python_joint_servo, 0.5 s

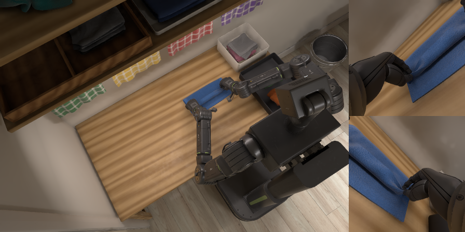R joints 52 30 -95 99 2 -64 91, 503 -54 828, 18 2 -98, 98 9 18, 0, tips 10 39 102, 18 48 106, 0 47 106, -11 39 102, -23 41 92. L joints 4 23 -29 106 -4 -57 36, 494 153 828, 17 0 -98, -98 5 -17, 2, tips 15 -35 103, 18 -50 106, 4 -48 105, -11 -44 102, -23 -45 92. Torso joints 804. Base. Camera -57 449 2288, 36 -11 -93, -51 -85 -10
right.servo_j([0.907, 0.522, -1.665, 1.721, 0.034, -1.124, 1.581])
right.gripper.move(0.000)
right.move_thumb(0.010, 0.039, 0.102)
right.move_index(0.018, 0.048, 0.106)
right.move_middle(0.000, 0.047, 0.106)
right.move_ring(-0.011, 0.039, 0.102)
right.move_little(-0.023, 0.041, 0.092)
left.servo_j([0.066, 0.409, -0.505, 1.844, -0.061, -0.989, 0.628])
left.gripper.move(0.002)
left.move_thumb(0.015, -0.035, 0.103)
left.move_index(0.018, -0.050, 0.106)
left.move_middle(0.004, -0.048, 0.105)
left.move_ring(-0.011, -0.044, 0.102)
left.move_little(-0.023, -0.045, 0.092)
torso.move(0.804)
base.move(0.000, 0.000, 0.000)

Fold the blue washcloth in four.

right.servo_j([0.910, 0.532, -1.681, 1.747, 0.026, -1.141, 1.597])
right.gripper.move(0.016)
right.move_thumb(0.013, 0.022, 0.105)
right.move_index(0.017, 0.054, 0.105)
right.move_middle(0.003, 0.055, 0.105)
right.move_ring(-0.011, 0.053, 0.102)
right.move_little(-0.023, 0.055, 0.092)
left.servo_j([0.045, 0.416, -0.502, 1.868, -0.069, -0.993, 0.634])
left.gripper.move(0.022)
left.move_thumb(0.012, -0.019, 0.105)
left.move_index(0.018, -0.058, 0.105)
left.move_middle(0.004, -0.058, 0.105)
left.move_ring(-0.011, -0.057, 0.102)
left.move_little(-0.024, -0.060, 0.092)
